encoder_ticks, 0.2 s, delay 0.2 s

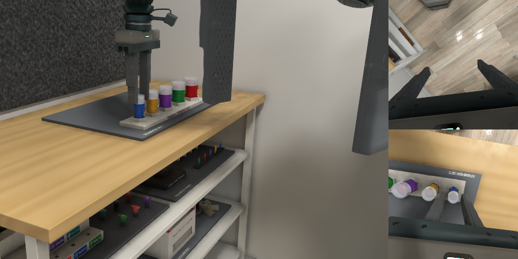R joints 109 9 113 111 80 60 132, 392 -617 83, 0 0 -100, 90 43 0, 41. L joints 102 20 -89 69 -81 98 -129, 716 115 266, 0 0 -100, 0 100 0, 128. Torso joints 649. Base. Camera 951 310 341, -60 -74 -30, -79 62 3
3292,2148,3338,3308,2957,2727,3547,41,3212,2270,1031,2838,1128,3168,576,128,649,0,0,2048

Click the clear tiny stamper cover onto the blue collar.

3322,2129,3300,3318,2918,2751,3562,41,3212,2271,1031,2838,1128,3167,577,128,649,0,0,2048
